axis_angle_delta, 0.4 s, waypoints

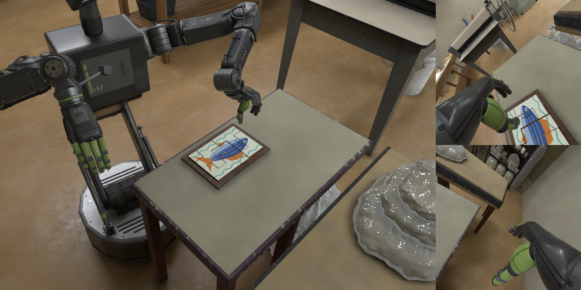R 448 -156 315, 0 0 -100, 100 0 0, 96, tips 15 -12 123, 21 106 124, 4 106 125, -13 107 122, -28 104 102. L 404 364 175, -2 0 -100, 21 -98 0, 55, tips 15 -12 124, 24 -82 126, 7 -81 125, -10 -40 66, -21 -39 60. Base. Camera 1149 -254 1006, -58 39 -71, 53 85 3

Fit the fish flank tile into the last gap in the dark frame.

done
